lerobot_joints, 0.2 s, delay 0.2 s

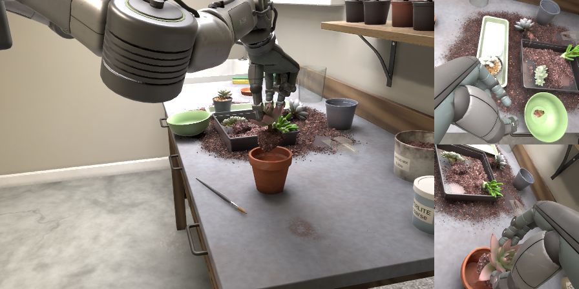R joints -2 67 112 58 -64 13, 516 -556 196, -4 -4 -100, 99 14 -5, 47, tips 18 20 148, 28 79 149, 7 89 149, -12 51 67, -26 49 61. L joints 63 5 40 45 -87 11, 774 7 217, -55 -44 -71, -83 37 42, 9, tips 18 -37 147, 19 -75 149, 8 -52 88, -12 -48 78, -25 -47 71. Torso joints 901. Camera -209 -1045 451, 70 62 -36, 66 -75 -4
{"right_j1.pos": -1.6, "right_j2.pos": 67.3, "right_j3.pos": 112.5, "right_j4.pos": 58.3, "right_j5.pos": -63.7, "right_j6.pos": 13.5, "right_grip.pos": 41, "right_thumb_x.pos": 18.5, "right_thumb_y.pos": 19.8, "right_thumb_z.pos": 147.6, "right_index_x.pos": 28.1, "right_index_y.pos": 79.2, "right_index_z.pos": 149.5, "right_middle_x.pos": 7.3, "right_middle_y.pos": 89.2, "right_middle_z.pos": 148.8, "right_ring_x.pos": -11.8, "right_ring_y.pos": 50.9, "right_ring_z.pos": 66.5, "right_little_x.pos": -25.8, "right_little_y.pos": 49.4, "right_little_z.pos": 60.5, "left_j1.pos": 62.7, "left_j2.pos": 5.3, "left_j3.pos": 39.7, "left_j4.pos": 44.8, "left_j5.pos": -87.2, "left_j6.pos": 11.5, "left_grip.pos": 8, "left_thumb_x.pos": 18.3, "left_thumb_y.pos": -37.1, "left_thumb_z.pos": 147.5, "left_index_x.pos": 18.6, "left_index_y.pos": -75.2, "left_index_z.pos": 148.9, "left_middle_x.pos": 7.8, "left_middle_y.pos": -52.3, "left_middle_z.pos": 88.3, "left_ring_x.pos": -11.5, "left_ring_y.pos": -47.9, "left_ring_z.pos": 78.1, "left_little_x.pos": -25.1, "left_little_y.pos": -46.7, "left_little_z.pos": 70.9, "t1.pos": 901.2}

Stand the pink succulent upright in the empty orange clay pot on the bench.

{"right_j1.pos": -3.4, "right_j2.pos": 63.6, "right_j3.pos": 108.6, "right_j4.pos": 59.2, "right_j5.pos": -58.7, "right_j6.pos": 9.2, "right_grip.pos": 28, "right_thumb_x.pos": 18.4, "right_thumb_y.pos": 29.8, "right_thumb_z.pos": 146.6, "right_index_x.pos": 27.3, "right_index_y.pos": 74.1, "right_index_z.pos": 147.8, "right_middle_x.pos": 6.6, "right_middle_y.pos": 83.3, "right_middle_z.pos": 147.0, "right_ring_x.pos": -12.0, "right_ring_y.pos": 51.2, "right_ring_z.pos": 66.1, "right_little_x.pos": -25.3, "right_little_y.pos": 49.4, "right_little_z.pos": 60.6, "left_j1.pos": 62.7, "left_j2.pos": 5.3, "left_j3.pos": 39.7, "left_j4.pos": 44.8, "left_j5.pos": -87.2, "left_j6.pos": 11.5, "left_grip.pos": 8, "left_thumb_x.pos": 18.3, "left_thumb_y.pos": -37.0, "left_thumb_z.pos": 147.5, "left_index_x.pos": 18.5, "left_index_y.pos": -75.8, "left_index_z.pos": 148.9, "left_middle_x.pos": 7.8, "left_middle_y.pos": -52.4, "left_middle_z.pos": 88.4, "left_ring_x.pos": -11.6, "left_ring_y.pos": -47.9, "left_ring_z.pos": 78.2, "left_little_x.pos": -24.8, "left_little_y.pos": -46.6, "left_little_z.pos": 70.9, "t1.pos": 901.2}
